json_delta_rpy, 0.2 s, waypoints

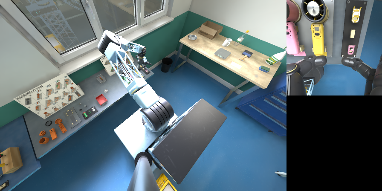R 663 -426 108, -1 -4 -100, 0 -100 4, 34, tips 0 -30 158, 30 123 159, 0 27 160, -30 123 158. Camera -11 160 1025, 36 -32 -88, -67 -75 0

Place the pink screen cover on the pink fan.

{"arm": {"position": {"x": -18.4, "y": -59.2, "z": -51.4}, "rotation": {"roll": 1.1, "pitch": -0.6, "yaw": 0.5}, "thumb": {"thumb_x": 0.0, "thumb_y": -0.1, "thumb_z": 0.2}, "index": {"index_x": 0.0, "index_y": 2.2, "index_z": -1.5}, "middle": {"middle_x": 0.0, "middle_y": -0.4, "middle_z": -0.1}, "ring": {"ring_x": 0.0, "ring_y": 2.6, "ring_z": -2.5}}}
